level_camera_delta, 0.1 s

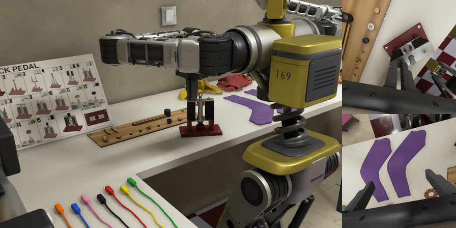R 383 295 1378, 0 100 0, -82 0 -57, 110. L 64 386 1185, 0 100 0, 76 0 -65, 9. Base. Camera 1347, -1 36 93, 100 3 0

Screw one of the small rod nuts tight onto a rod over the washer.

R500500500 L500500500500502500491 B500500500
